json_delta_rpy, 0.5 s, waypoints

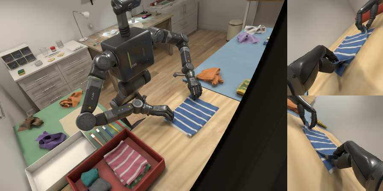R 353 -55 826, 41 33 -85, 67 52 53, 1, tips 15 39 124, 21 55 126, 4 55 125, -13 56 122, -28 58 109. L 364 182 824, 41 -33 -85, -67 52 -53, 0, tips 15 -40 124, 21 -54 125, 4 -55 125, -12 -55 122, -28 -57 110. Base. Camera 841 -563 1619, -63 44 -64, 68 72 -17

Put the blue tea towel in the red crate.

{"right": {"position": {"x": -16.9, "y": -4.5, "z": 7.7}, "grip": 0.19, "thumb": {"thumb_x": 0.3, "thumb_y": -9.5, "thumb_z": 0.6}, "index": {"index_x": -0.1, "index_y": 8.5, "index_z": -0.2}, "middle": {"middle_x": -0.1, "middle_y": 8.3, "middle_z": 0.4}, "ring": {"ring_x": 0.0, "ring_y": 8.2, "ring_z": -0.1}, "little": {"little_x": 0.0, "little_y": 9.0, "little_z": 0.0}}, "left": {"position": {"x": -16.5, "y": 4.8, "z": 7.8}, "grip": 0.21, "thumb": {"thumb_x": -0.1, "thumb_y": 10.1, "thumb_z": 0.3}, "index": {"index_x": -0.2, "index_y": -9.8, "index_z": -0.1}, "middle": {"middle_x": 0.0, "middle_y": -9.5, "middle_z": -0.1}, "ring": {"ring_x": 0.0, "ring_y": -10.0, "ring_z": -0.1}, "little": {"little_x": 1.0, "little_y": -9.9, "little_z": -0.8}}}
